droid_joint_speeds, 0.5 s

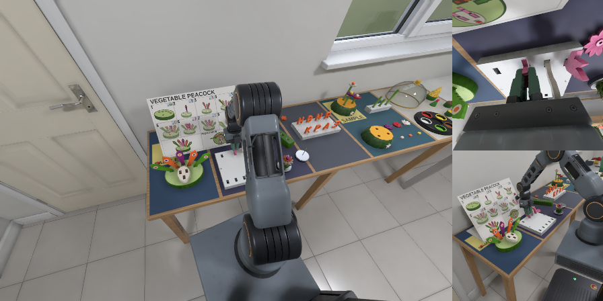R joints 15 43 96 -2 50 -6, 502 -125 828, -16 2 -99, -14 -99 0, 8. Torso joints 474. Base. Head -24 52. Camera 9 136 1496, 57 -25 -78, -40 -92 0

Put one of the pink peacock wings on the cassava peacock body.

[0.00, -0.05, -0.01, 0.00, 0.08, -0.01, 0.95, 0.000, 0.000, 0.000, 0.000, 0.00, 0.00]
